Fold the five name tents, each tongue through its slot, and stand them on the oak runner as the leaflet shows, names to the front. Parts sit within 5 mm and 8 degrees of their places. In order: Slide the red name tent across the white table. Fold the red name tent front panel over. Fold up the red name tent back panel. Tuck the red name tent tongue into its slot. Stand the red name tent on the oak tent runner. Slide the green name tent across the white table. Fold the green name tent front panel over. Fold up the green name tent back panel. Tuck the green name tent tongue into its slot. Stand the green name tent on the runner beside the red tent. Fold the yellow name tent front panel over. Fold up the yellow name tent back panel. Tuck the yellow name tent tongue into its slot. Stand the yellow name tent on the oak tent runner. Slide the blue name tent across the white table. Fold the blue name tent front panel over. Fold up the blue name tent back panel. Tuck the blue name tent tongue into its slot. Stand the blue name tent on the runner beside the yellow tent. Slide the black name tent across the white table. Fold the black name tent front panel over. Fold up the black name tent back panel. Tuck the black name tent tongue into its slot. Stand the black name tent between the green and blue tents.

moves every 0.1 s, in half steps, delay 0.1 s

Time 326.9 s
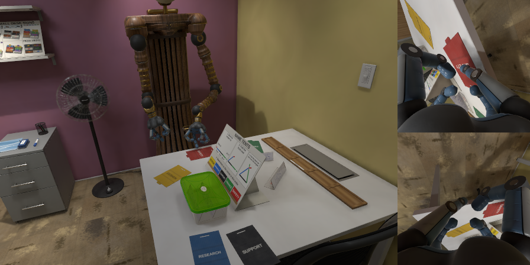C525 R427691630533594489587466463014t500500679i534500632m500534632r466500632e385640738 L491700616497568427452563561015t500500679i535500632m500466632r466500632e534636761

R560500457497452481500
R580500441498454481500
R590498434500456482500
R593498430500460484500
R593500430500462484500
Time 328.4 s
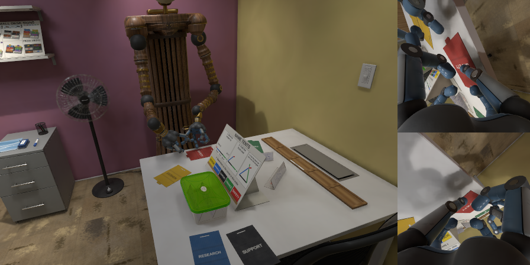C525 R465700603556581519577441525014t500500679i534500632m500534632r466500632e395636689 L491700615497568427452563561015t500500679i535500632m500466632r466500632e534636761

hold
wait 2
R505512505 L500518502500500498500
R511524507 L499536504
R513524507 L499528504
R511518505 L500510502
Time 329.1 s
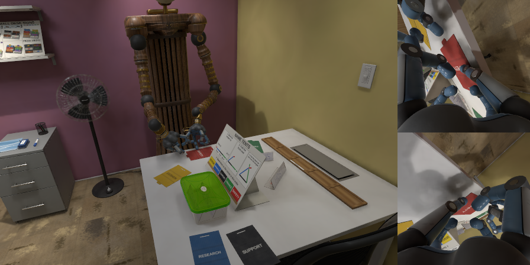C525 R467703603556581519577441525014t500500679i534500632m500534632r466500632e396635689 L491705616498568427452564561012t500497677i535500632m500466632r466500632e533637761

R511510507 L501506502t500504502
R513502507 Lt500506503
R515500508t500496502 Lt500507504
R517500506 Lt500508505
R515494508t500495503 Lt500509505
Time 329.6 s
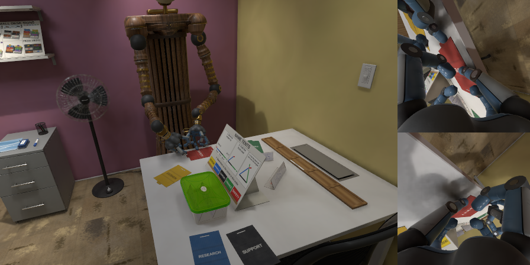C525 R470705604556581518577441525012t500502677i534500632m500534632r466500632e397635689 L491705616498568427452564561010t500495676i535500632m500466632r466500632e533637761

R511490507 Lt500510505
R507488506
R505488505 Lt500512507
R505486503500496498500t500500499 Lt500512507
R505484503500494498500t500501499 Lt500514507
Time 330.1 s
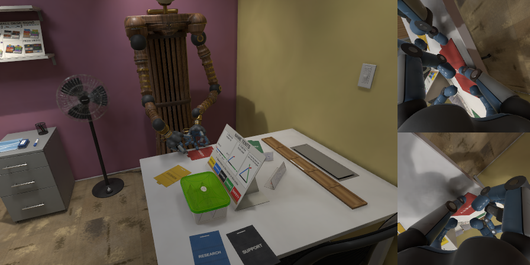C525 R472702605556581518577441526020t500495682i534500632m500534632r466500632e397635689 L491705616498568427452564560010t500496677i535500632m500466632r466500632e533637761

R507480504500492500500t500505497 Lt500512506
R509478504500490500500t500504498
R513476505500490500500 Lt500515507
R515478508500492498500t500505498 L500504502t500514507
R516478510502492499500t500506497 L498502501t500516508
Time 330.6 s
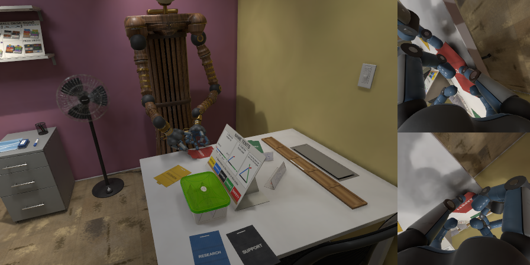C525 R474697605554581522575442532021t500494682i534500632m500534632r466500632e398634687 L491705616498568427452564560011t500496677i535500632m500466632r466500632e533636761

R515482508502490499500t500507496 L498502501t500516508
R501494502500490498500t500508496
R483508496500492500500 L498502501t500516507
R468522488500492500500t500501500
R465534483500492500500t500497501 Lt500517507
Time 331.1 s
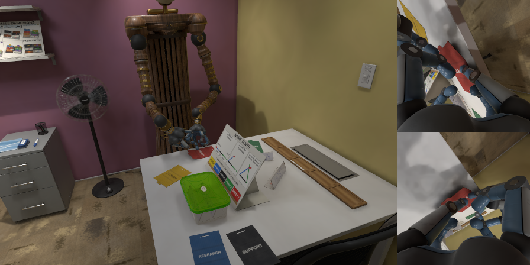C525 R473696605552581527572441537011t500503677i534500632m500534632r466500632e398633683 L491704616498568426452564560014t500500679i535500632m500466632r466500632e533637761

R486538490500492500500t500497502 Lt500515506
R509532496500492500500t500498501
R510518500 Lt500513506
R504502501 Lt500515507
L497506503t500516508
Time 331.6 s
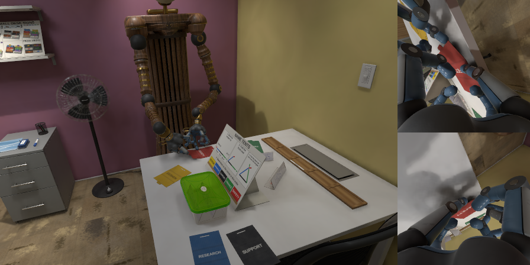C525 R471704603551581531569441541014t500500679i534500632m500534632r466500632e399631679 L491704615498568427452564560015t500501678i535500632m500466632r466500632e533636761

hold
R502498500 Lt500513506
R514498501500496500500 Lt500513506
R526494502500494500500
R530478497500492500500
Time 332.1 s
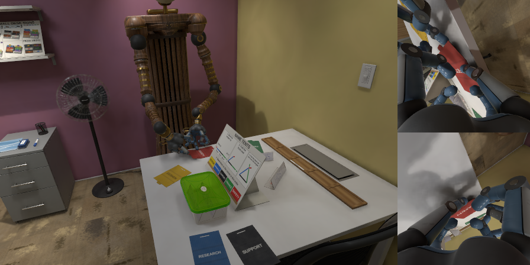C525 R473703603550581531569441542014t500500679i534500632m500534632r466500632e401630677 L491704616498568427452564560015t500500678i535500632m500466632r466500632e533636761

R530462489500492500500
R533458483
R536464488
R541470492
R545478494
